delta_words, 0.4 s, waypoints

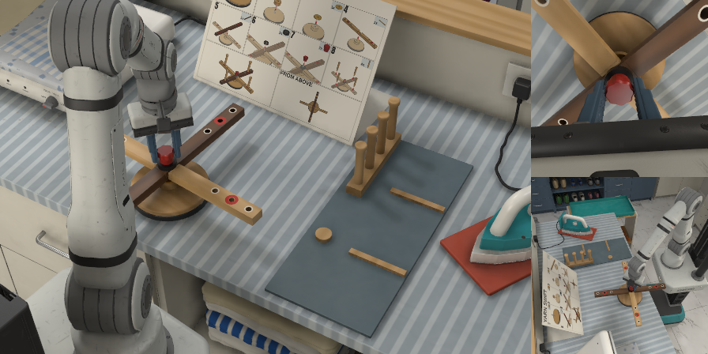R -215 1150 1234, -1 100 1, -96 0 -29, 33. Camera 1261, -1 70 71, 100 2 0

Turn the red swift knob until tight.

R right 0 tipaway 0 open 10
